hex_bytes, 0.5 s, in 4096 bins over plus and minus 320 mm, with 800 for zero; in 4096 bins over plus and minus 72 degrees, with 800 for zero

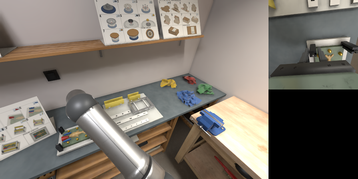R -347 673 506, 0 100 -1, 41 -1 -91, 30. Base. Camera 1604, 0 60 80, 100 0 0

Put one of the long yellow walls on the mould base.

8A07AE6DC800800800C52800800800
